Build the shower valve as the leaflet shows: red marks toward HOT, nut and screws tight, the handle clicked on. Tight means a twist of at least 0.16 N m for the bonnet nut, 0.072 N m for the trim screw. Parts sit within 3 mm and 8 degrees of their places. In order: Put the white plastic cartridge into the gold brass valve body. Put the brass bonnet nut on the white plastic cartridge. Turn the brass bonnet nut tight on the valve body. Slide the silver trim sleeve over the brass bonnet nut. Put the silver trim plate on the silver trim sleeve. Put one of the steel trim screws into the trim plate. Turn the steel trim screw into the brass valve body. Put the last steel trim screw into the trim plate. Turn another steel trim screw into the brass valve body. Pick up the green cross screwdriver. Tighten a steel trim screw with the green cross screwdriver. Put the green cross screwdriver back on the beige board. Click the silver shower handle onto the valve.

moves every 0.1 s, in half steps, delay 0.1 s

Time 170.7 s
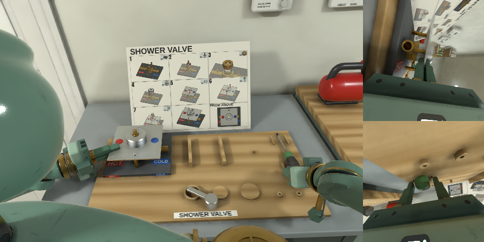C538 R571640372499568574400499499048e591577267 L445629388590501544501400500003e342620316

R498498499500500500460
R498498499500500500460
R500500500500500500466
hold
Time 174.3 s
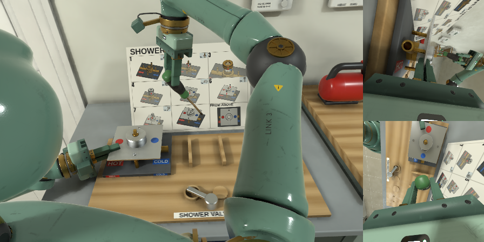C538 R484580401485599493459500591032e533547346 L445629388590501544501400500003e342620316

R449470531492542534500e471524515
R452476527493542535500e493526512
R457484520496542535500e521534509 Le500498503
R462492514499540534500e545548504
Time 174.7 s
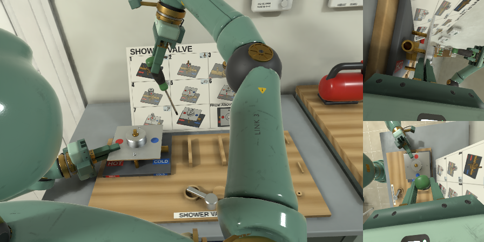C538 R473574407460592495488500599032e525550350 L445629388590501544501400500003e342619316

R464498508502542537500
R462504501503540535500
R452512497505526524500
R441518495503512512500
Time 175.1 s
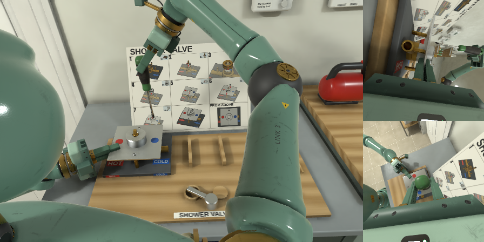C538 R466574409441581508514500599032e536559350 L445629388590501544501400500003e341620316

R450522497
R471520498
R492510497
R500502497
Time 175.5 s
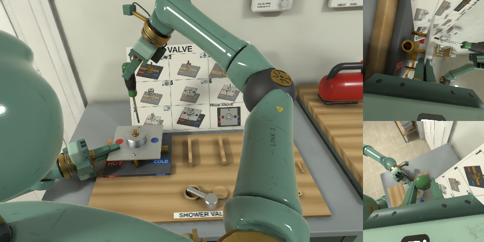C538 R456579409438577512519500598032e535563351 L445629388590501544501400500003e342620317

hold
hold
R501508498
R500514497502502501500
R500516497
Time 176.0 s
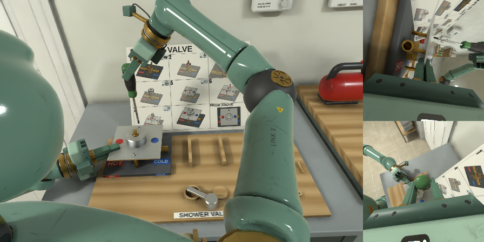C538 R456579409438577512519500598032e535563351 L445629388590501544501400500003e342620317

R502514497
R501514498
R500510497
R500506497
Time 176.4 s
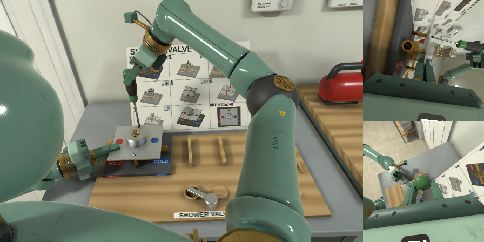C538 R456583409437577514520499598032e536566351 L445629388590501544501400500003e342620317

R501504498
hold
hold
R500504500500516500500
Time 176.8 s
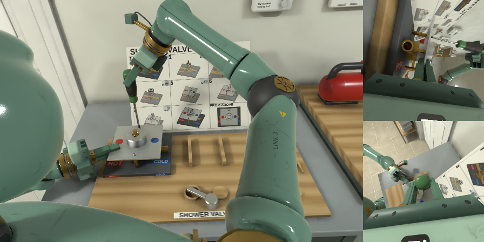C538 R456583408437577513520500598032e537566351 L445629388590501544501400500003e342620317

R500504500500532500500
R503504500500540500500
R503504500498540499500
R501504498498542499500
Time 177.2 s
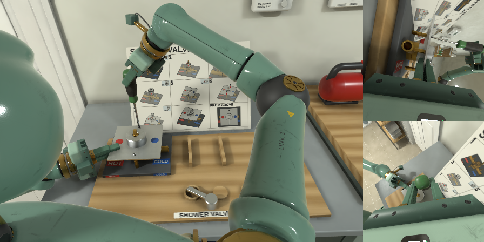C538 R456583409441576527541500591032e541565349 L445629388590501544501400500003e342620317

R501504498500542497500
R501504498498540499500
R503504500497540498500
R501502498498540499500
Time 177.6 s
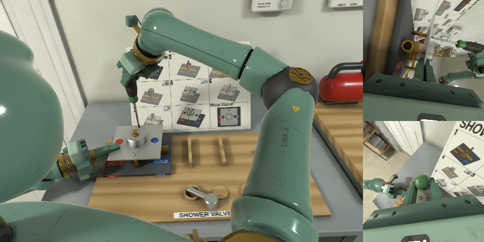C538 R456583409451576543566500575032e542561348 L445629388590501544501400500003e342620317

R501502498498542499500e488460493
R501502498498542499500
R501502498498542499500
R501502498498542499500
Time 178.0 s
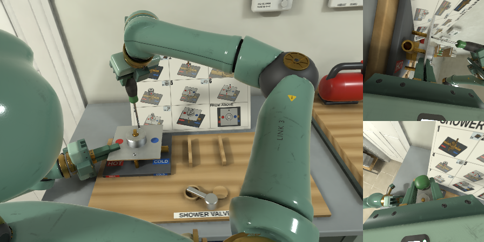C538 R456584409466576555585500553032e540553347 L445629388590501544501400500003e342620316

R503502500497542500500
R501502498497542500500
R502502497499540502500
R501502498500528500500
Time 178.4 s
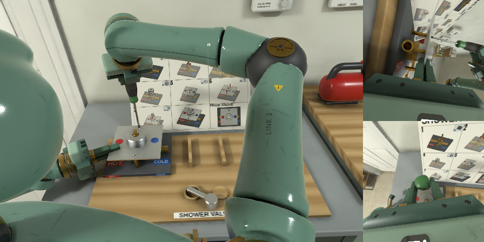C538 R456584409483577562596500527032e534547346 L445629388590501544501400500003e342620316

R501502498
hold
hold
R501480498497496500500
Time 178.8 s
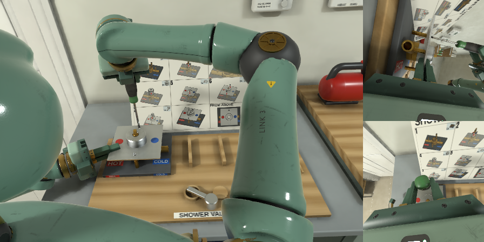C538 R456584409487576563598500519032e530544346 L445629388590501544501400500003e342620316

R501458498497488500500
R500434497500470500500
R500434493500456500500
R500446477500448500500
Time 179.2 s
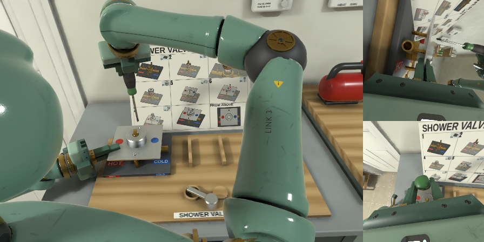C538 R456575409479577560594500534032e532543345 L445629388590501544501400500003e342620317

R498458456502446501500
R499476439502446501500
R499488432500446500500
R499496429500446500500
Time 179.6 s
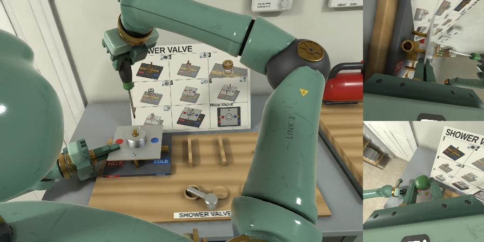C538 R456568401460577550578500563032e541547344 L445629388590501544501400500003e342620316

R499500429500446500500
R502508428498446499500
R501516433498446499500
R499534449500450500500
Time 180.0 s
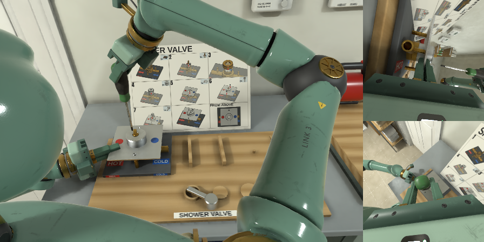C538 R456568387444577531548499588032e549553343 L445629388590501543501400500003e342620316

R499548469500456500500
R499546484497472500500
R500534493
R501518496
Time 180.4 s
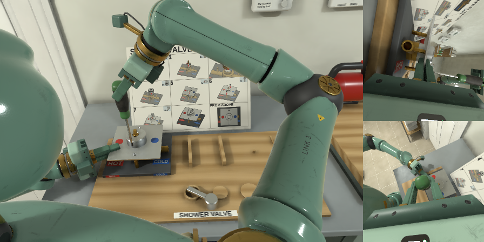C538 R456577380437577512519500598032e551562344 L445629388590501544501400500003e342620316

hold
hold
R501508498
R501518498
R502520497
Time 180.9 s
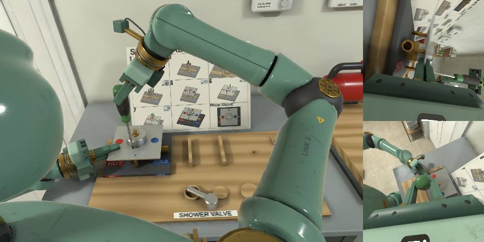C538 R456579379437577512519500598032e552564344 L445629388590501544501400500003e342620316

R501518496
R500516497
R500512500
R501506498
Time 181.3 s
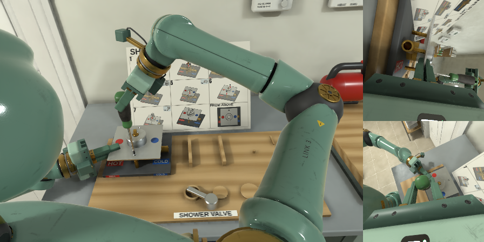C538 R456583379437577512519500598032e553567344 L445629388590501544501400500003e342620316

R501508498501500498500
hold
hold
R500498500
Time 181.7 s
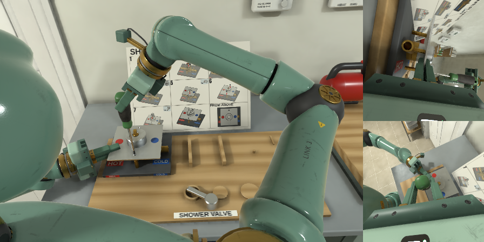C538 R456583379437576513519499598032e553567344 L445629388590501544501400500003e342620316

R500490500
R501488508
R499492514
R499502512
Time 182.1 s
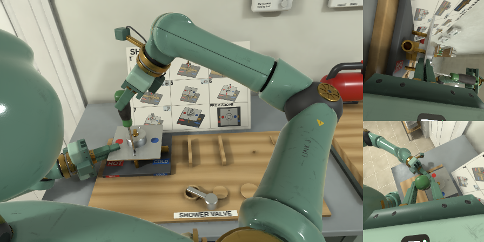C538 R457582380437577513519499598032e552566344 L445629388590501544501400500003e342620316

R500508503
R501510498
R501510498
hold
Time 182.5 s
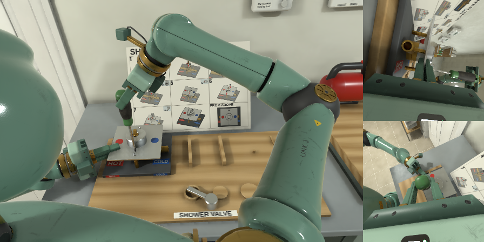C538 R456584382437577513519499598032e552567344 L445629388590501544501400500003e342620316

hold
hold
R501496498
R500486497500500500500
R500484490
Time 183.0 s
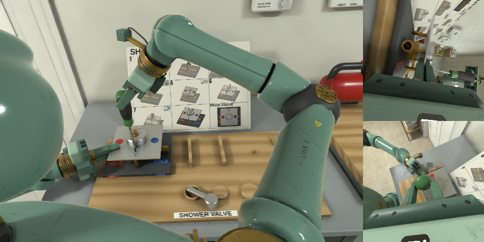C538 R457583382437577513519499598032e552567344 L445629388590501544501400500003e342620316

R500492480
R502502484
R500506493
R500508497
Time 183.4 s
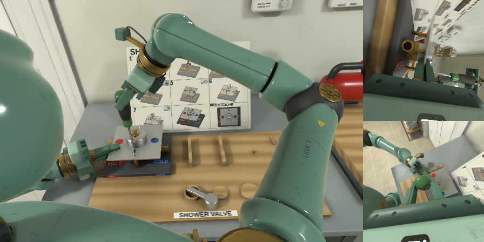C538 R457583379437577513520499598032e553566344 L445629388590501544501400500003e342620316

R500508497
hold
hold
hold
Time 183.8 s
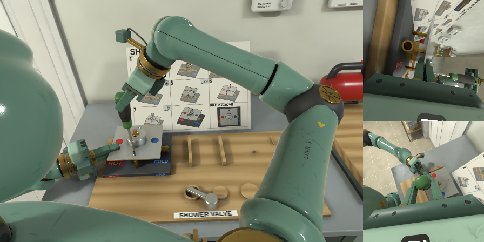C538 R456583379437576513519499598032e553567344 L445629388590501544501400500003e342620316

R500504500500516500500
R500504500500532500500
R501504498498540499500
R503504500498542499500e506464489
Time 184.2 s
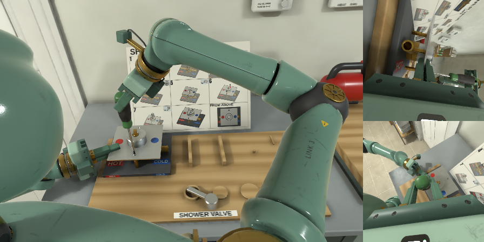C538 R456583379439576522533499594032e554566343 L445629388590501544501400500003e342620316

R501504498498542499500
R501504498498542499500
R501502498498540499500
R501502498498540499500
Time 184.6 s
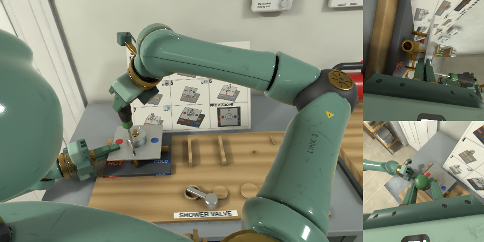C538 R457584380448576539560500580032e554559341 L445629388590501543501400500003e342620316

R501502498498542499500
R501502498498542499500
R501502498498542499500
R503502500497542500500
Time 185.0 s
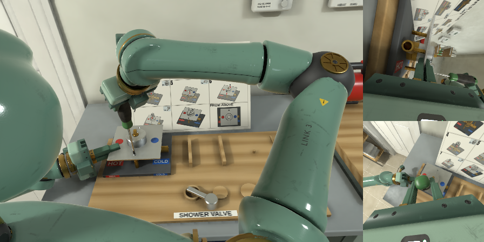C538 R457584380459576551578500563032e550551341 L445629388590501543501400500003e342620316

R501502498497544500500
R501502498497544500500
R501502498497542500500
R501502498499540502500
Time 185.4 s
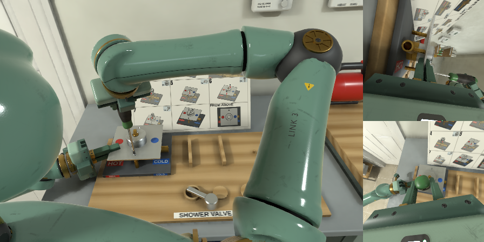C538 R457584380478576561594500534032e542542341 L445629388590501544501400500003e342620316

R501502498500528500500
hold
R501502498
R501502498499502502500
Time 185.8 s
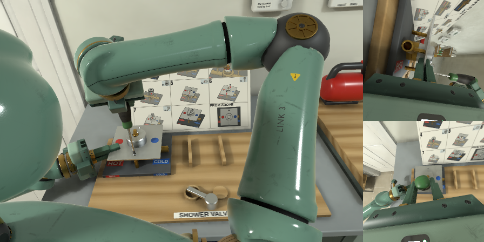C538 R457584380487576563598500520032e536536340 L445629388590501544501400500003e342620317

R501498498 L501498498500500500514
R504476498
R512454501497498500500
R528440513492482497500
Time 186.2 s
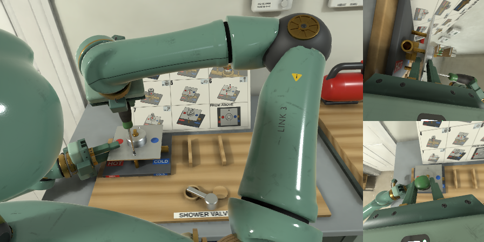C538 R457583380487578562598501520032e537536340 L445629388590500543500400500017e342620316

R544454518483464492500
R549482532476454492500
R546494535476452489500 L500502503
R540498530478452486500
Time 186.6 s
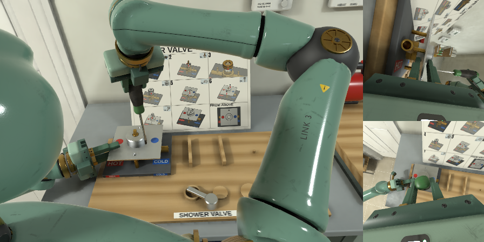C538 R465575384478584550592500540032e546540338 L445629387590501544501400500017e342619316

R535500524481452485500 L495498496
R530506523481450485500 L486498492
R527510523483450482500 L472498487
R523512520485452481500 L459498479
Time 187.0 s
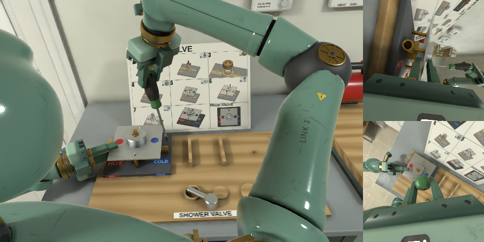C538 R473575391473593525568501573032e547547341 L443629387590501544501400500017e341619316

R522514514486454479500 L448498473
R522518511490452477500 L443492472
R522522507491452476500 L446486472
R523524500491452476500 L449480474
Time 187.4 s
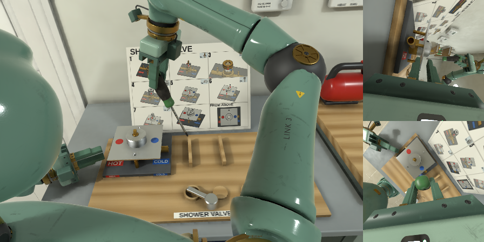C538 R478579394482598508539500592032e541549345 L433628381590501544501400500017e334617308

R525524494494452475500 L451474475e464464468
R530524487497452475500 L459474479
R533526483498452476500 L469480481
R538528476501454476500 L484490491
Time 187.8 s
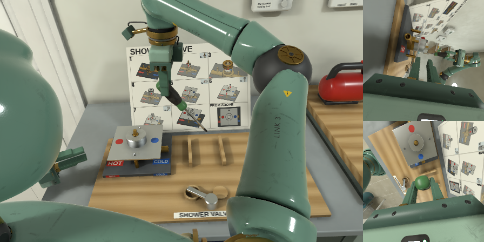C538 R484584393499600500505500600032e537550347 L423623377590501544501400500017e326610301

R543530473502452474500 L494496498
R551528469504452475500
R558530466507452475500e549510482
R565532464508454476500e559512475
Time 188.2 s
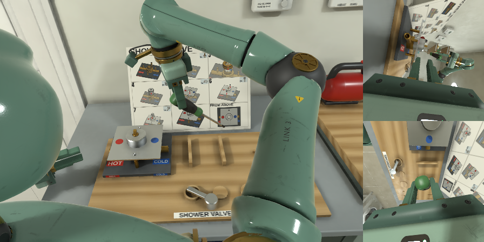C538 R492590388514599505474499597032e542553346 L421622376590501544501400500017e325609299

R571534463510454477500e568514466
R577534461511452478500
R585534461513452480500 L501498498
R591534466515454481500
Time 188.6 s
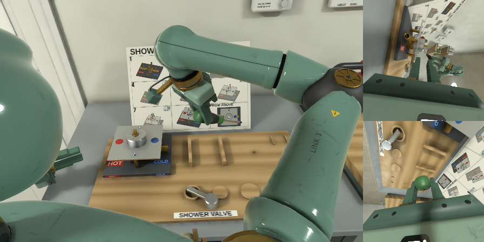C538 R509598380527594523439499579032e557557339 L421622376590501544501400500017e325609299

R596536470515456484500
R598536474515458486500
R598534477517460488500
R600534481517460488500
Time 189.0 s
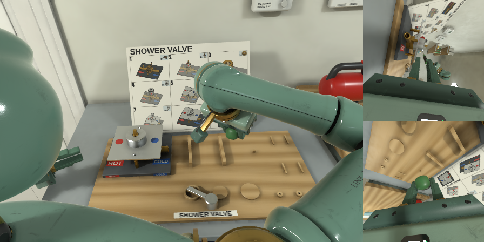C538 R529606374526587542417498555032e576572323 L422622376590501544501400500017e325609299

R602532485516462489500
R602532492517462490500
R598532497519462495500
R596536500521464496500
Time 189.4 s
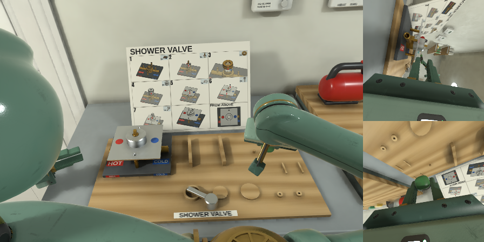C538 R547613372520580556406500533032e590578292 L422622376590501544501400500017e325609299

R594542501520464497500
R582556502518466499500
R569568502516470499500
R541572499510482500500
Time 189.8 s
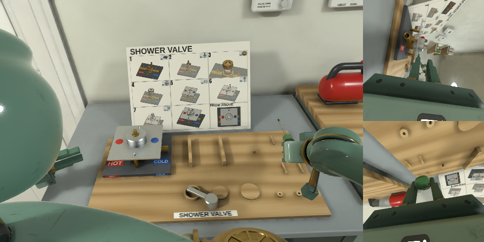C538 R566622372505571570400500507032e591569268 L422622376590501544501400500017e325609299

R517566498504494501500
R500540500
R500514500
hold
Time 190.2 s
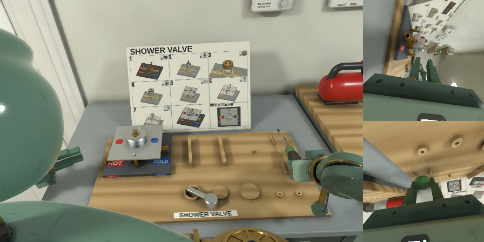C538 R571635372499568574400500499032e591569268 L422622376590501544501400500017e325609299

hold
R500508500
R500518500502500501500
R500520500
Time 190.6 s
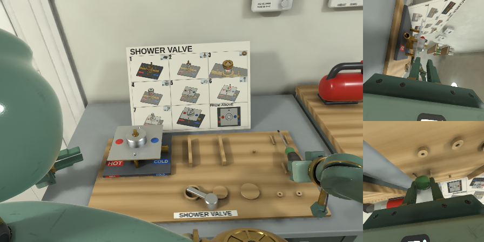C538 R571636372499568573400500499032e591570268 L422622376590501544501400500017e325609299

R500516500
R500514500
R500512500
hold
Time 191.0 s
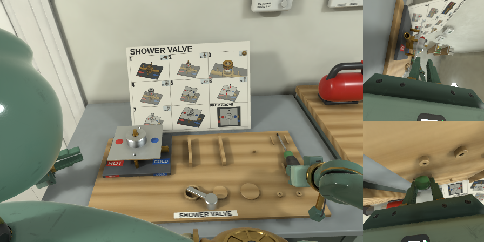C538 R571640372499567574400499499032e591571269 L422622376590501544501400500017e325609299

hold
R498502499500500500516
hold
hold
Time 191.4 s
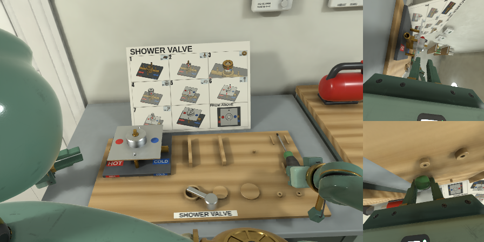C538 R571640373499567574400499499032e591571270 L422622376590501544501400500017e325609299

hold
R501498498
hold
hold
hold
